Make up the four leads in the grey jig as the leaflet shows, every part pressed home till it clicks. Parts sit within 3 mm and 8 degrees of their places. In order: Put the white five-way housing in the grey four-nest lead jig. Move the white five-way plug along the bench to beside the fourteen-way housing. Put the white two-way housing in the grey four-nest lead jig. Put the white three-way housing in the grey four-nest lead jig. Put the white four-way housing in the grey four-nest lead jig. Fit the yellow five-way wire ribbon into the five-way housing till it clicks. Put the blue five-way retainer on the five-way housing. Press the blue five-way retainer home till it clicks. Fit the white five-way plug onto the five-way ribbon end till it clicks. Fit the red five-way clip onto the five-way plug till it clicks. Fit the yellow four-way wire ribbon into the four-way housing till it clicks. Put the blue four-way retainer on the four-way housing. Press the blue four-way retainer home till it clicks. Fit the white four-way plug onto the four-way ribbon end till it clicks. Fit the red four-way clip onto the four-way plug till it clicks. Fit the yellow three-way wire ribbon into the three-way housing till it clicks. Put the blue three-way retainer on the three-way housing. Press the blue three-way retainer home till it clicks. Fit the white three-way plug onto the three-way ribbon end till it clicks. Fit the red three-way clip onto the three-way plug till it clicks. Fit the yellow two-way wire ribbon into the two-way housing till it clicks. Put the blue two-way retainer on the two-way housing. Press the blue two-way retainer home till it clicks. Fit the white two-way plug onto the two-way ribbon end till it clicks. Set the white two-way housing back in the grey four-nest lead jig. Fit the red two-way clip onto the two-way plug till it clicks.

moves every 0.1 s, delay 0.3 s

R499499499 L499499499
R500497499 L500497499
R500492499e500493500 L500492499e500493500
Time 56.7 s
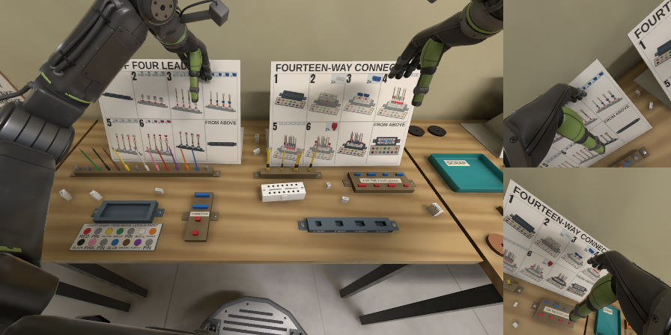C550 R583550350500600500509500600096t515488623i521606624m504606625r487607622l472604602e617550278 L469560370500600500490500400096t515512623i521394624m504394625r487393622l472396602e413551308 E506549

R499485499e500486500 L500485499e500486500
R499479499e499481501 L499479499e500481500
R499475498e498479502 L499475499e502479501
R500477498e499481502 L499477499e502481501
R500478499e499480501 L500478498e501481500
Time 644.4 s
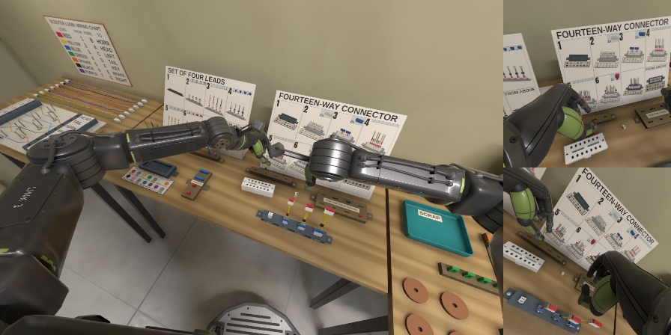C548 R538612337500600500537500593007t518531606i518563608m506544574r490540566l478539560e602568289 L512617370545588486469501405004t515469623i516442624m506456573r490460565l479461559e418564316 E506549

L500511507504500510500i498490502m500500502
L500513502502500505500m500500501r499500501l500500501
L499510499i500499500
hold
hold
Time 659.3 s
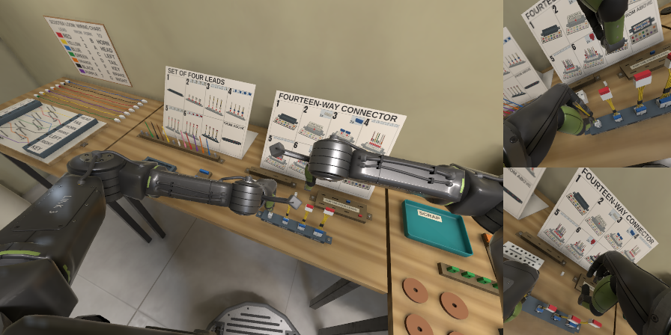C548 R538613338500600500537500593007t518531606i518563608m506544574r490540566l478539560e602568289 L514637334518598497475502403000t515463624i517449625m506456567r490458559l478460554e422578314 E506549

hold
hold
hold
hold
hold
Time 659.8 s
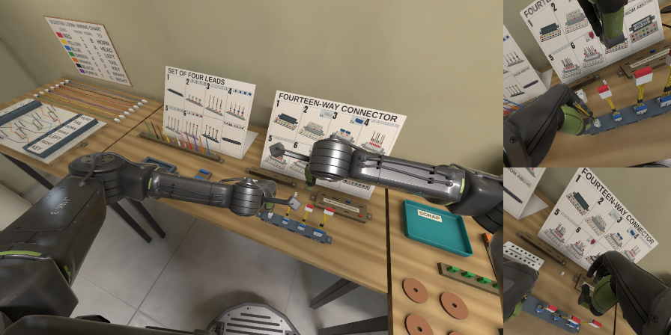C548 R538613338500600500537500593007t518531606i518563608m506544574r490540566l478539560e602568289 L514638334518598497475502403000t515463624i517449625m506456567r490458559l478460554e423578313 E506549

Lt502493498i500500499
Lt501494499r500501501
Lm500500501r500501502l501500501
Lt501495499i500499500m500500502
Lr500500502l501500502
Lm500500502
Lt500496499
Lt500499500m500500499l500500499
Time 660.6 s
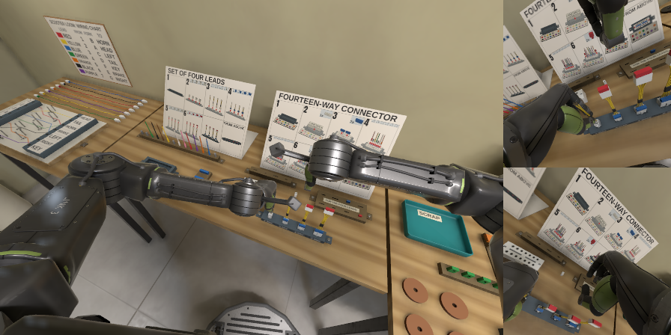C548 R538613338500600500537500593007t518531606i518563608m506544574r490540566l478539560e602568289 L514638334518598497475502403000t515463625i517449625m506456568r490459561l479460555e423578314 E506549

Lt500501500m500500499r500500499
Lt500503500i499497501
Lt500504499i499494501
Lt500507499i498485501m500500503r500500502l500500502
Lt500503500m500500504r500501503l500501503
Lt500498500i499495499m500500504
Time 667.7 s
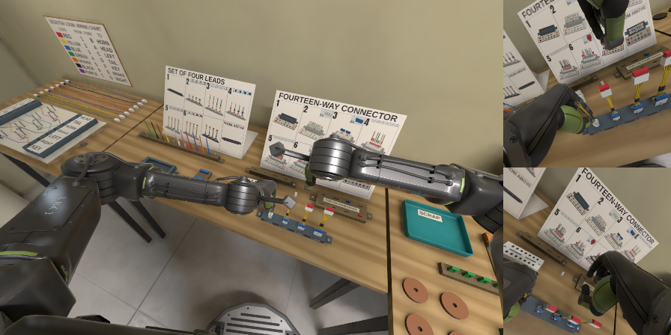C548 R538612338500600500537500593007t518531606i518563608m506544574r490540566l478539560e602568289 L514637333522597495471502404000t515461624i516447626m507455563r490457556l478458551e420578313 E506549

Lt503493498i501507497
Lm500500501r500501501
Lt502493498i501506498l500500501
Lm500500502r500501501
Lr500500501
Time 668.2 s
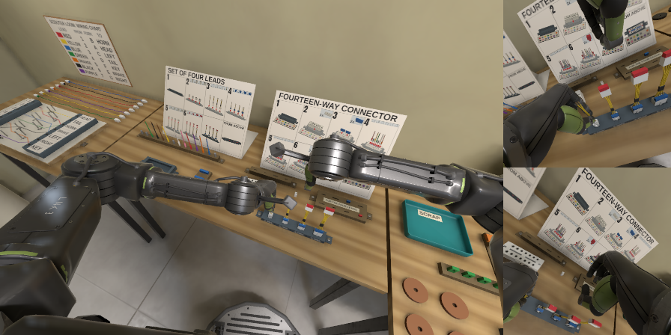C548 R538612338500600500537500593007t518531606i518563608m506544574r490540566l478539560e602568289 L514637333522597495471502404000t516461624i516447626m507455563r490457556l478458551e420578313 E506549

Ll501501501
Lt502494498r500500501
Li501506498m500501501
L499499499
L499498499
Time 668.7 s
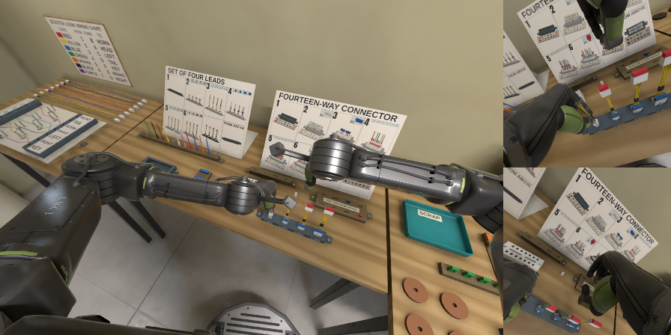C548 R538612338500600500537500593007t518531606i518563608m506544574r490540566l478539560e602568289 L514637333522597495471502404000t516461624i516447626m507455565r490458558l479459553e420578313 E506549

L499497499
hold
hold
hold
hold
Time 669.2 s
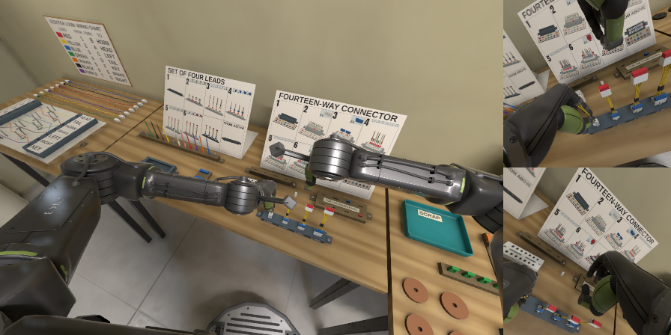C548 R538612338500600500537500593007t518531606i518563608m506544574r490540566l478539560e602568289 L514637333522597495471502404000t516461624i516447626m507456566r490458558l479459553e420577313 E506549

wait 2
Lt501495499i501505499m500500501r500500501l500500501
L499500499i501504499
Lt501496499m500500502r500501502l500500502
Lm500500502r500501502
Lt501496499i500503499m500500502r500501502l501501502
Lt501497499m500500502
Li500502499m500500501l500500501
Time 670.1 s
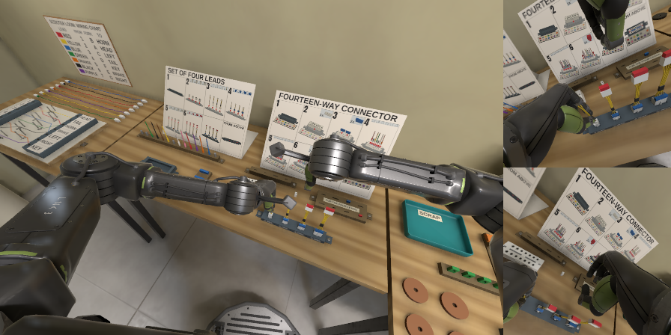C548 R538612338500600500537500593007t518531606i518563608m506544574r490540566l478539560e602568289 L514637333522597495471502404000t516462625i517447626m507456567r490459560l478459554e420578313 E506549

Lt500499500i500501500m500500499l500499500
Lt500501500i500499500r500500499l500499499
Lt500503500i500497500
Lt500505500i500495500
Lt500508499i499487499m500500503r500500502l500500501
Lm500500504r500500503
Lt500502500i499494498m500500505l500500502
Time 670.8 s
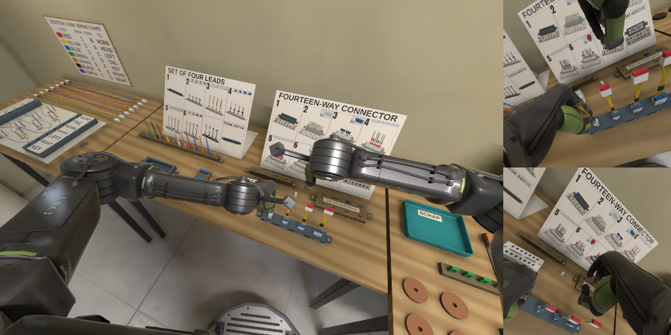C548 R538612338500600500537500593007t518531606i518563608m506544574r490540566l478539560e602568289 L513637333522597495471502404000t515464625i517447626m507456568r490459561l478459555e420578313 E506549

Li499499500m500500502r500500502
Lm500500502r500500502l500500502
Lt500499500
Li500501500r500500502
Ll501501502
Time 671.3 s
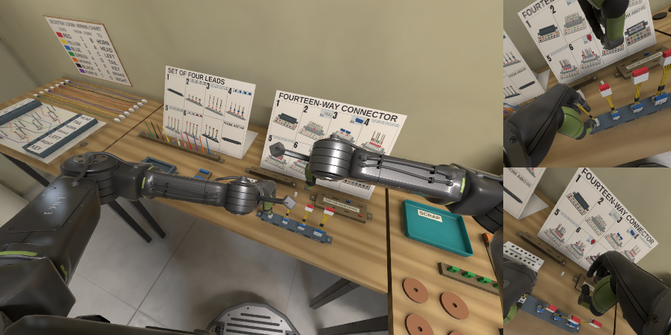C548 R538612338500600500537500593007t518531606i518563608m506544574r490540566l478539560e602568289 L513637333522597495471502404008t515470624i515436626m507456573r490459564l478459557e420578313 E506549

hold
Ll500501500
R502500498500501500500t499498500i499502500 L498498500500501500500l500501500
R512502496501504501500 L490494503
R525505494501508501500e517499485 L480491505
R538508491501512502500t500499500i500501500 L472494497499500496500
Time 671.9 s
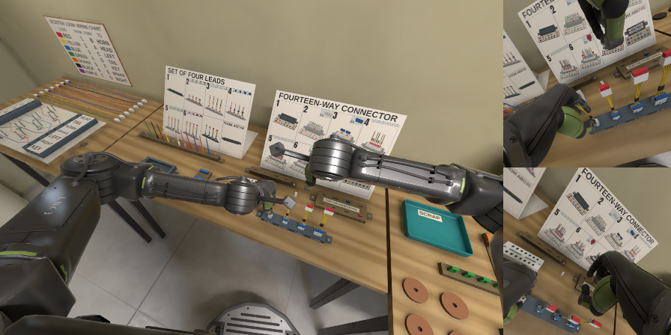C548 R538612338500600500537500593007t518531606i518563608m506544574r490540566l478539560e602568289 L513637333522597495470502404007t515469624i515438626m507456574r490459566l479461559e420578313 E506549

R547511489502514503500 L472499484497500491500
R550512488503515503500 L489507469496500489500e474513481
R550511488502515502500 L510512459497500489500e494524486
R551512489502515502500 L524514458497500489500e508530490
R551512490503515502500 L530513460496499489500e515533491
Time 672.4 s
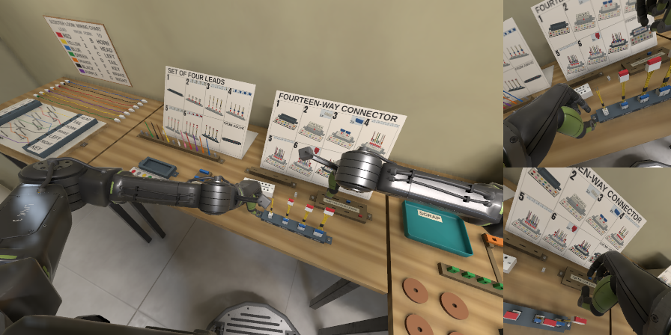C548 R559618333496600504557500582011t517529606i518565608m506544574r490540566l478539560e616569274 L503636327532594491470501405007t515469624i515438626m507456574r490459566l479461560e405578306 E506549

R550512489503515502500 L533512462496499490500e521534491
R549511488503515502500 L535511464497500491500e524533490
R550511489503516502500 L537509467498500491500e528532489
R549511489503515501500 L538507470498500491500e530530489
R545510489503514501500 L538502476498500492500e531524492
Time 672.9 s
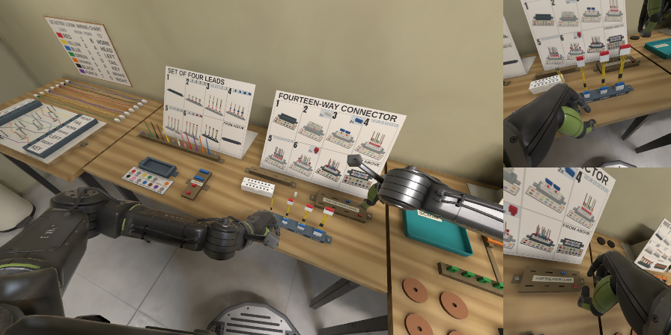C548 R587625328493599510578499563011t517529606i518565608m506544574r490540566l478539560e626566254 L520643306549586486471501404007t515469624i515438626m507456574r490459566l479461560e413595300 E506549

R541509490503513501500 L536497483498500493500e530517495
R531506493502510501500 L524492495498500494500e520507499
R521504495501507500500 L512489505499500496500e509499503
R509501497 L503492506e503497504
hold
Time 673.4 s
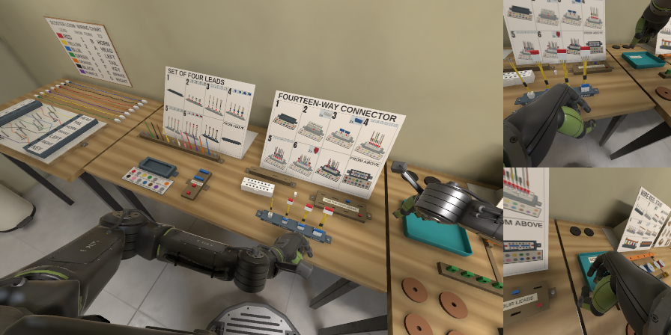C548 R610631324493598516591500542011t517529606i518565608m506544574r490540566l478539560e630562242 L539644296560578482471501404007t515469624i515438626m507456574r490459566l479461560e428607297 E506549

R499498499
hold
hold
hold
hold
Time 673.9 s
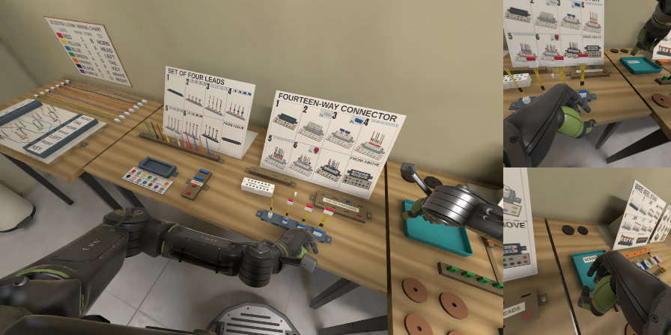C548 R613632323494598517592499539011t517529606i518565608m506544574r490540566l478539560e630562241 L540642297562577482471501404007t515469624i515438626m507456574r490459566l479461560e428606298 E506549

R498498500
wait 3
B500502500
B502508500
B504517500
B505527500
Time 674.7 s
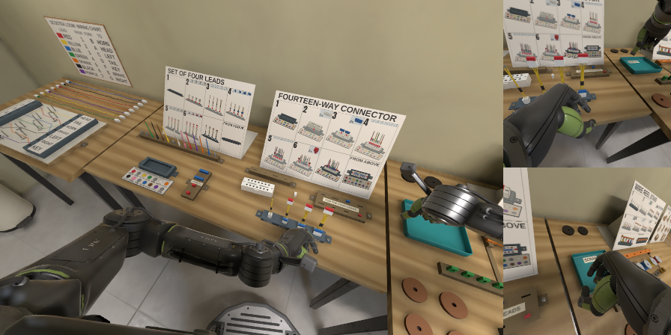C548 R613632323494598517592499539011t517529606i518565608m506544574r490540566l478539560e630562241 L540642297562577482471501404007t515469624i515438626m507456574r490459566l479461560e428606298 E506549

B506535500
B508543500
B510550501
B511555501
L500499500 B512559500
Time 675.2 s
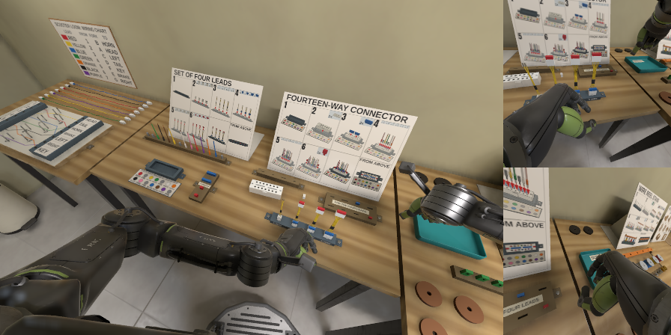C548 R608636320494598517592499540011t517529606i518565608m506544574r490540566l478539560e623566240 L535646294562577483471501404007t515469624i515438626m507456574r490459566l479461560e420610295 E506549

B512563500
R499499499 B513567500
B513568501
B513567501
B513566501
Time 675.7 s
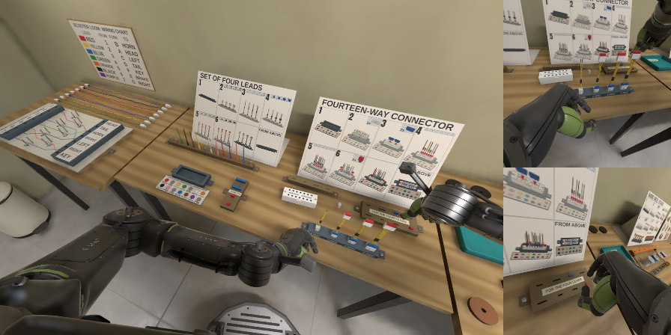C549 R610633325493598517591499541011t517529606i518565608m506544574r490540566l478539560e628563243 L538643298562577483472501404007t515469624i515438626m507456574r490459566l479461560e425607297 E506549

B513564500
B512560500
B510555500
B509549500
B508542500
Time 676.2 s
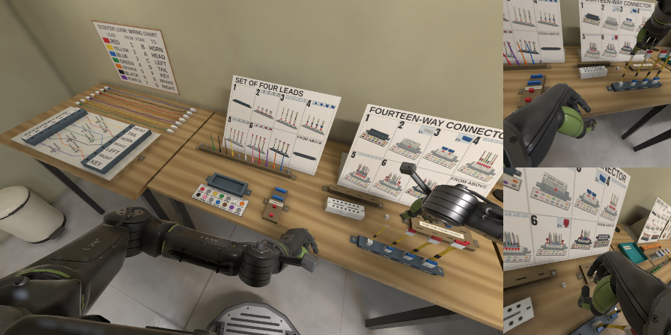C549 R613635323494598517592499539011t517529606i518565608m506544574r490540566l478539560e629565241 L540645298562577482470501405007t515469624i515438626m507456574r490459566l479461560e428609299 E506549

B507534501
B505526501
B503517500
B502508499
hold
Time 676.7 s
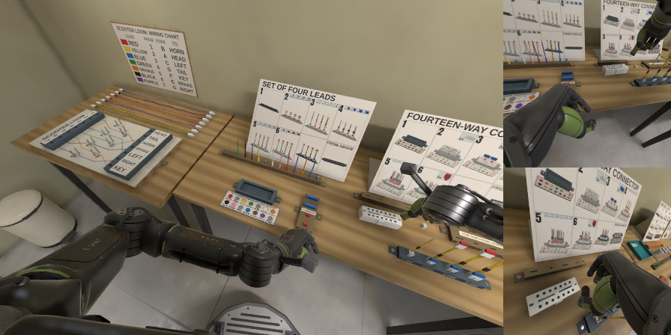C549 R617633322494598517592499539011t517529606i518565608m506544574r490540566l478539560e635564240 L545644296562577482471501404007t515469624i515438626m507456574r490459566l479461560e434607297 E506549

hold
hold
hold
hold
hold
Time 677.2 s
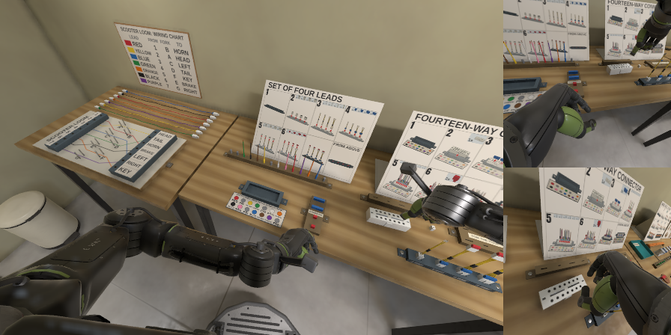C549 R615629324493598517591499540011t517529606i518565608m506544574r490540566l478539560e632559242 L542640297562577483472501404007t515469624i515438626m507456574r490459566l479461560e430603297 E506549

hold
hold
R513501497501504500500 L512499496499500496500
R528504495502509500500 L526499492498500491500
R541506492503512501500 L539500488496500488500e526517486
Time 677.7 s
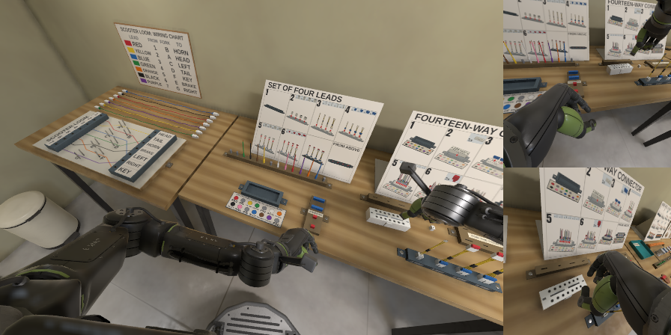C549 R620633321494598517591499541011t517529606i518565608m506544574r490540566l478539560e638564239 L548644294562577483472501404007t515469624i515438626m507456574r490459566l479461560e436608292 E506549

R549507490504514501500 L546500486496499485500e532519482
R553507490504516500500 L549499486496499484500e535521477
R552507490503516500500 L549500486496499484500e536521472
R551506490503516499500 L546500487496499485500e535518470
R552505490504516499500 L542499488496500486500e534514469
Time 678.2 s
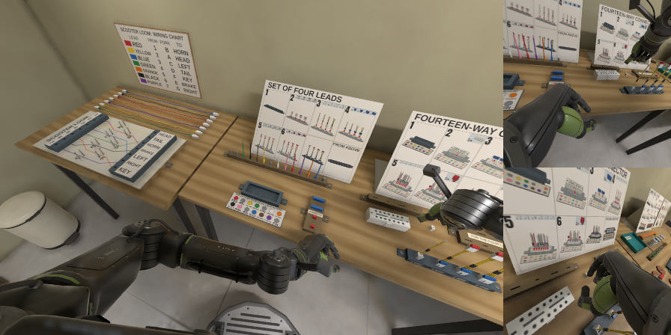C549 R640637318496597522598499522011t517529606i518565608m506544574r490540566l478539560e639562233 L567644289576562480473501404007t515469624i515438626m507456574r490459566l479461560e450617284 E506549

R552505490504516499500 L532499490497500489500e527510473
R552504491504516499500 L521499493498499492500e520507480
R551505491504516498500 L510499496e511504489
R550505491503516498500
R545509492503515498500
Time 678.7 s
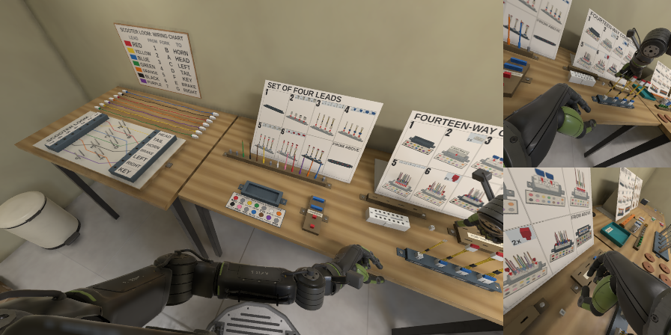C549 R666641314503596528600498495011t517529606i518565608m506544574r490540566l478539560e639561233 L588644284588542476473501404007t515469624i515438626m507456574r490459566l479461560e464623272 E506549

R537513493503513498500
R521516496502508498500
R507516498501504499500
R499510499
hold
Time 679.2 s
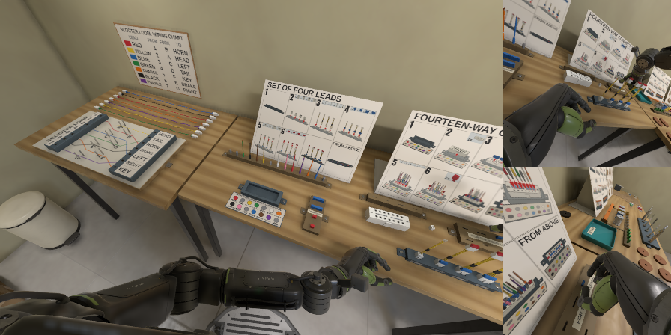C549 R694647311514594532594498465011t517529606i518565608m506544574r490540566l478539560e637569241 L591643283589539477474501403007t515469624i515438626m507456574r490459566l479461560e466624270 E506549

R498499499
hold
hold
hold
hold
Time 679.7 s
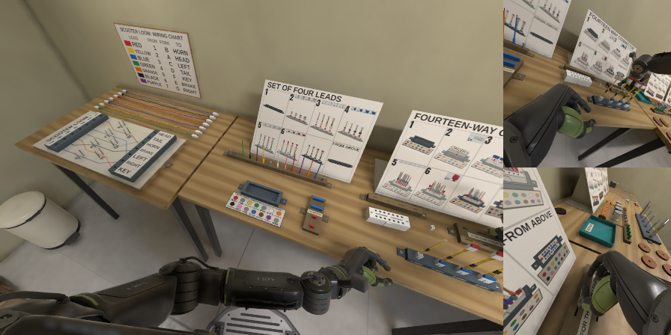C549 R695652310515594532593498463011t517529606i518565608m506544574r490540566l478539560e636570242 L591643283589539477474501403007t515469624i515438626m507456574r490459566l479461560e466624270 E506549

hold
R497500500501499501500
R496502501502499503500
R497504500
R498505500
R499504500
R499502499
hold
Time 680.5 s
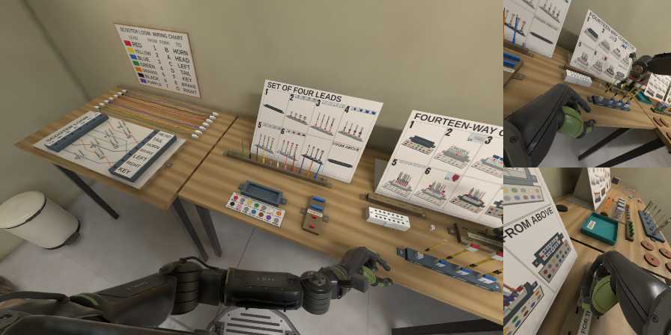C549 R694653311512594533593501464011t517529606i518565608m506544574r490540566l478539560e636571242 L591643283589539477474501403007t515469624i515438626m507456574r490459566l479461560e466624270 E506549

hold
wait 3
Rt500505500i500495500
hold
Ri500495500
Ri501495500
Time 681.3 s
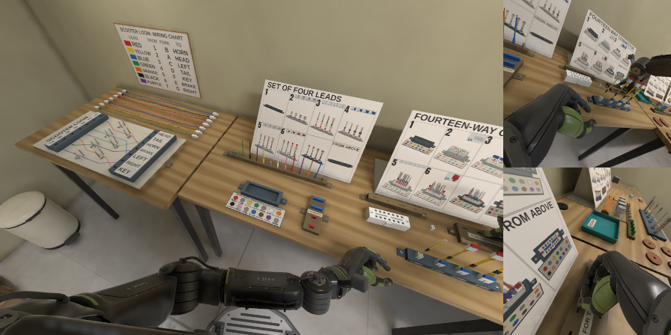C549 R694655311512594533593501464010t517529606i518565608m506544574r490540566l478539560e635572243 L591643283589539477474501403007t515469624i515438626m507456574r490459566l479461560e466624270 E506549

Rt500501500i500495500
Rt500498500i500495500
Rt500499500i500499499
Rt501502499i501498498m500500498r500501498l501500498
Rt501503498m500500497r500500497l501500497
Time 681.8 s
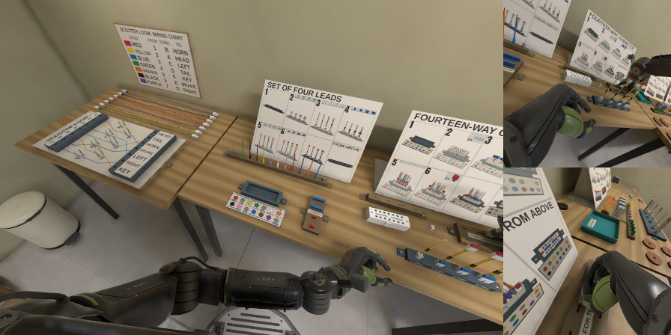C549 R694655311512594533593501464002t517534606i518558608m506544574r490540566l478539560e635572243 L591643283589539477474501403007t515469624i515438626m507456574r490459566l479461560e466624270 E506549

Rt500504498i500497499r500500497
Rt500503499i500497499m500500497r500500497l500500497
Rm500500497r500500497
Rm500500497l500501498
R499498499m500500497r500501498l500501498
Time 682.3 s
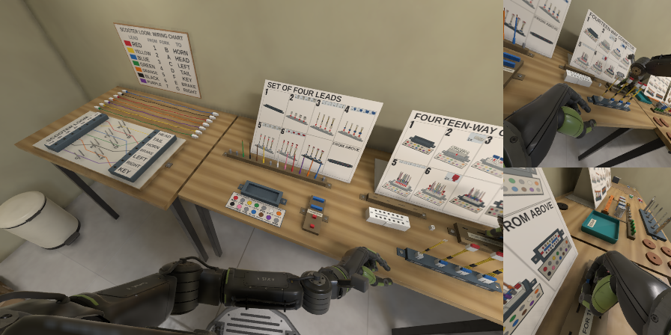C549 R694655311512594533593501464001t518534606i518557608m506544571r490540563l479539557e635572243 L591643283589539477474501403007t515469624i515438626m507456574r490459566l479461560e466624270 E506549

R499497499
R499495499
R499494499
R499495499
hold
